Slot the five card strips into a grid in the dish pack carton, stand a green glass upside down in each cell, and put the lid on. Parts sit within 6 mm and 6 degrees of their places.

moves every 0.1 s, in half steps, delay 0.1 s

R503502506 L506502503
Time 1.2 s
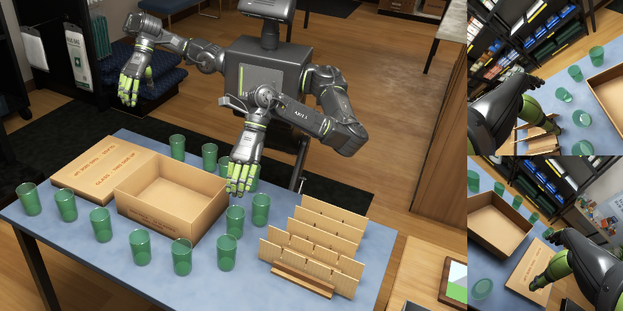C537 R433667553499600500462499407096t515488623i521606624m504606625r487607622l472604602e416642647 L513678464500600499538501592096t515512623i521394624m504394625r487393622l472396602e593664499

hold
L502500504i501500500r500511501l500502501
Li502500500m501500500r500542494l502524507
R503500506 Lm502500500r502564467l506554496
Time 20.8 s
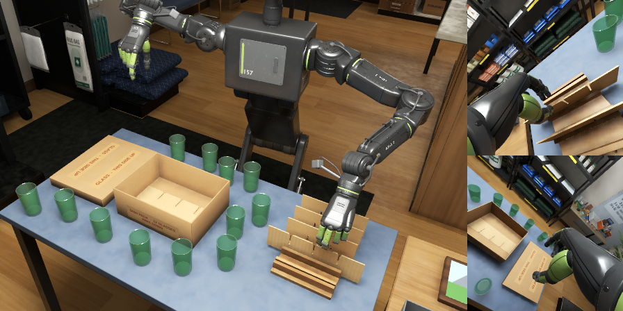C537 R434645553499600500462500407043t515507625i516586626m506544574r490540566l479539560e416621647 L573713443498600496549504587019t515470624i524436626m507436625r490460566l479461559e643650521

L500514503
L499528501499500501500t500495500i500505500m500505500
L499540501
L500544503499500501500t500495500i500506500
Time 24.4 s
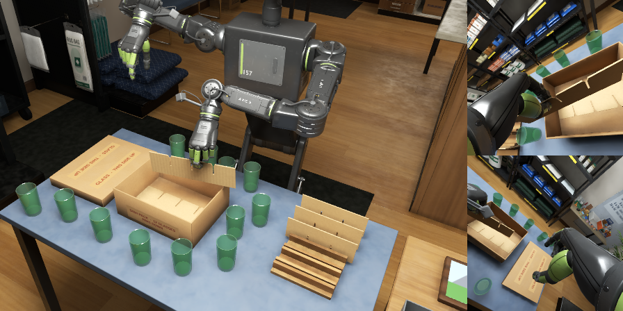C537 R433645553499600500462500407043t515507625i516586626m506544574r490540566l479539560e416621647 L477695504499600496525504597000t515460624i524448626m507446625r490457556l478458551e557651507

L475500523e462500519
hold
L504502501
hold
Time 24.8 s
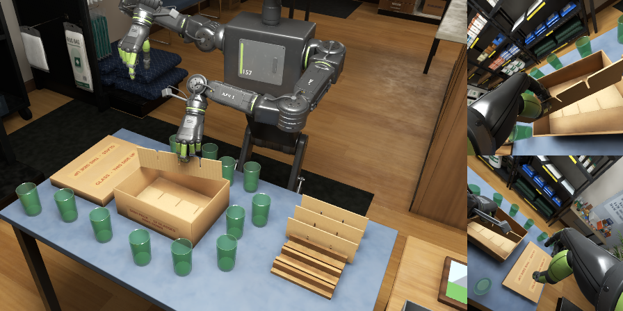C537 R434645553499600500462500407043t515507625i516586626m506544574r490540566l479539560e416620647 L472695508499600496524504597000t515460624i524448626m507446625r490457556l478458551e552651510

L503502503
L503506503500496503500
L501512501499494504500
L500518500499492504500
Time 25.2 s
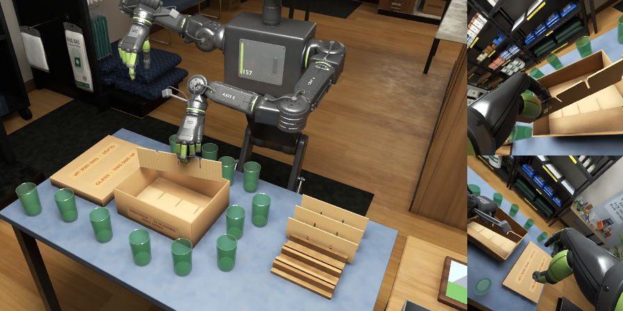C537 R434645553499600500462500407043t515507625i516586626m506544574r490540566l479539560e416621647 L472696508498600496522505597000t515460624i524448626m507446625r490457556l478458551e552652510

L500526500499492504500
L501538501499494501500
L503548503500498500500
L503556506
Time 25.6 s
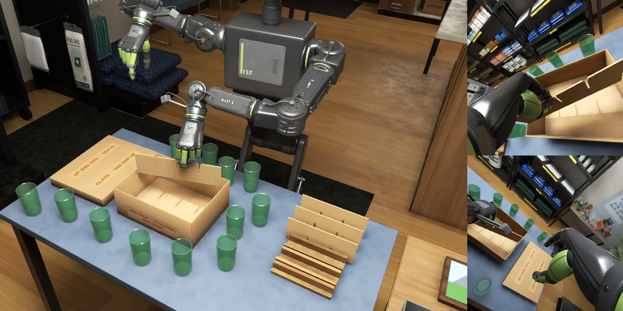C537 R434645553499600500462500407043t515507625i516586626m506544574r490540566l479539560e416621647 L471703507497600495517506598000t515460624i524448626m507446625r490457556l478458551e552657511

L504564504e496530510
L504570504e495530511
L503568503e496544518
L503554503e499550521
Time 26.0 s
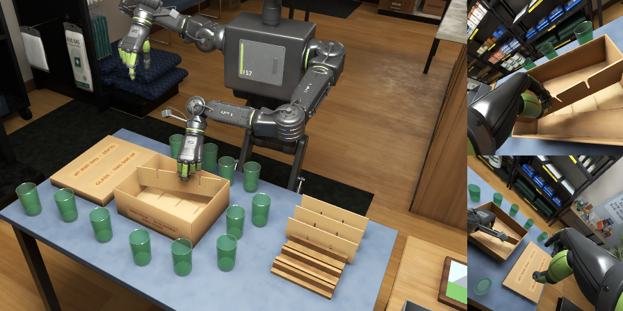C537 R434645553499600500462500407043t515507625i516586626m506544574r490540566l479539560e416621647 L471717507497600495517506598000t515460624i524448626m507446625r490457556l478458551e552664513

L506538503e498536517
L506520503
hold
hold
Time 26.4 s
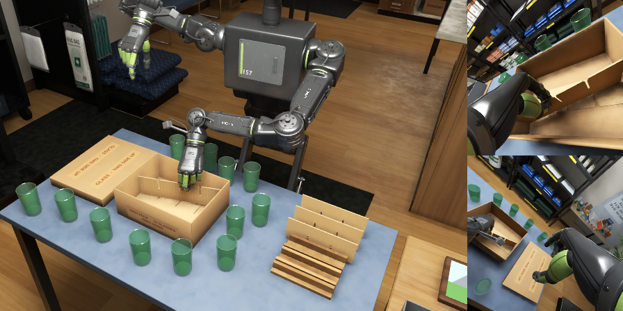C537 R434645553499600500462500407043t515507625i516586626m506544574r490540566l479539560e416621647 L471724507497600495517506598000t515460624i524448626m507446625r490457556l478458551e553669515

L501502501500512500500
L500504500500522500500e511508497
L501504499497524500500e514518500
L503504500499522501500
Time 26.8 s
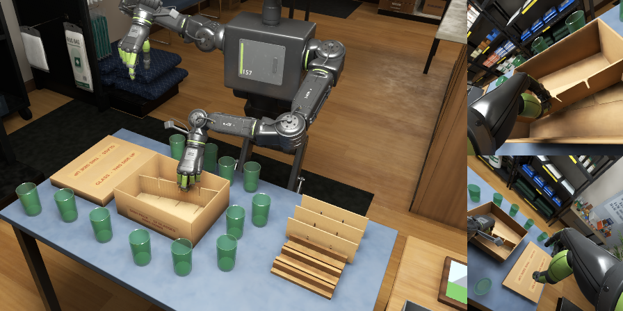C537 R434645553499600500462500407043t515507625i516586626m506544574r490540566l479539560e416621647 L470724507496600495527506596000t515460624i524448626m507446625r490457556l478458551e556671514

L501504501500518500500
L501504501500514500500
L501504501500512500500
L503502500500512500500
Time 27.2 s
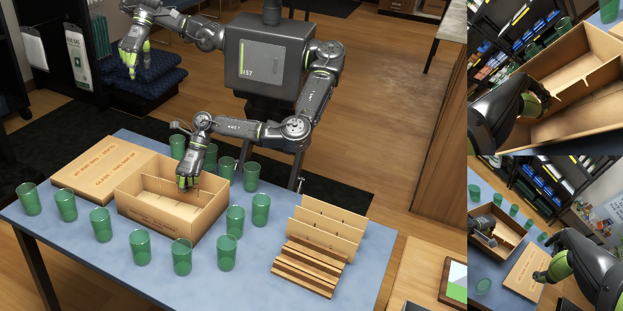C537 R434645553499600500462500407043t515507625i516586626m506544574r490540566l479539560e416621647 L470725506496600495540506592000t515460624i524447626m507447624r490457556l478458551e559671513

L504502501
hold
hold
hold
